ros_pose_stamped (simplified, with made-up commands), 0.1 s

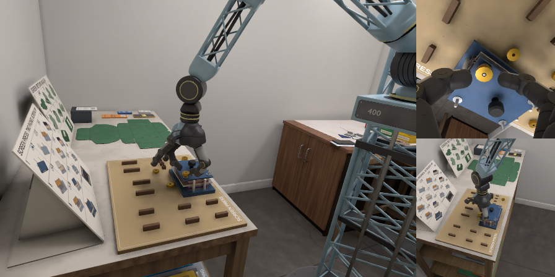R 607 -401 88, 0 0 -100, 38 -93 0, 34, tips 0 -31 158, 30 113 166, 0 27 160, -30 113 166. Camera 1022 241 472, -58 -75 -32, -81 58 9
pose: {position: {x: 0.6075, y: -0.4011, z: 0.0879}, orientation: {x: 0.981, y: 0.192, z: 0.002, w: 0.002}}
gripper: {position: 0.0340}
thumb: {thumb_x: 0.0000, thumb_y: -0.0305, thumb_z: 0.1576}
index: {index_x: 0.0303, index_y: 0.1134, index_z: 0.1656}
middle: {middle_x: 0.0000, middle_y: 0.0268, middle_z: 0.1597}
ring: {ring_x: -0.0303, ring_y: 0.1134, ring_z: 0.1656}

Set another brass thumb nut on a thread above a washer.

pose: {position: {x: 0.6160, y: -0.4135, z: 0.1044}, orientation: {x: 0.991, y: 0.130, z: 0.002, w: 0.002}}
gripper: {position: 0.0345}
thumb: {thumb_x: 0.0000, thumb_y: -0.0297, thumb_z: 0.1577}
index: {index_x: 0.0303, index_y: 0.1233, index_z: 0.1582}
middle: {middle_x: 0.0000, middle_y: 0.0275, middle_z: 0.1596}
ring: {ring_x: -0.0303, ring_y: 0.1234, ring_z: 0.1581}
